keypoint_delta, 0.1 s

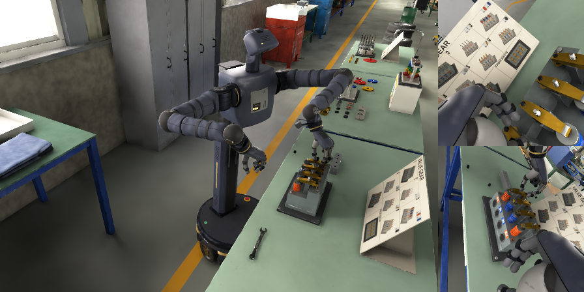R 152 736 1015, 0 100 0, 91 0 42, 24, tips 15 27 124, 23 66 126, 7 66 126, -10 40 66, -21 39 59. L 482 793 1188, 0 100 1, -61 0 79, 24, tips 19 -28 124, 24 -66 125, 7 -67 125, -10 -40 66, -21 -39 60. Base. Camera 1823, 1 53 85, 100 -3 0

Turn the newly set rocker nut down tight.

R501500500503499503495499499t500500500i500500500m500500500r500500500l500501500 L504500507498500504503500497t497502500r500500500l500500500 B500500500
